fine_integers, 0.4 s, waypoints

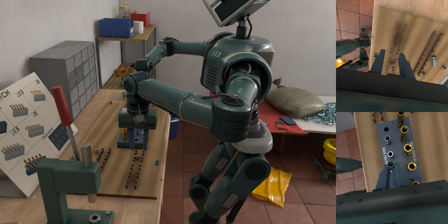R 412 23 96, 0 53 -85, 100 0 0, 13. L 371 336 134, 0 0 -100, 100 -1 0, 32. Base. Camera 252 1066 598, 4 -90 -42, -100 -5 3
41198,2299,9610,-19004,-19036,-5513,1268,37142,33607,13352,-22332,-22088,77,3166,0,0,0

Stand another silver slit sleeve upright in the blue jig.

41189,2293,8369,-19013,-19038,-5480,0,37140,33597,13353,-22443,-22142,199,3166,-32,13,2
